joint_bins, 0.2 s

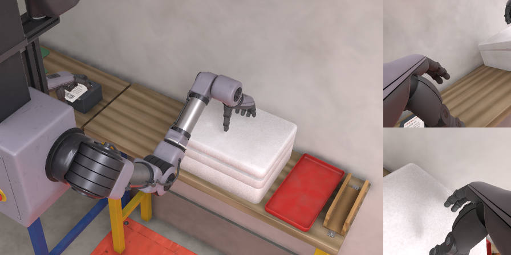R joints 39 -3 83 -2 -86 0, 659 -251 211, -2 0 -100, 100 1 -2, 79, tips 14 0 124, 25 94 126, 5 94 125, -15 94 122, -37 90 109. L joints -7 20 130 35 -58 3, 479 240 193, 34 -32 -88, -88 21 -42, 82, tips 15 2 124, 25 -95 126, 5 -95 125, -11 -40 66, -27 -38 59. Torso joints 519. Base. Camera -519 -776 1376, 63 36 -69, 53 -85 3

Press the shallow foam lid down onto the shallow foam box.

128 128 128 128 128 128 209 128 128 128 128 128 128 128 128 128 128 128 128 128 128 128 128 128 128 128 128 128 217 128 128 128 128 128 128 128 128 128 128 128 128 128 128 128 128 128 128 128
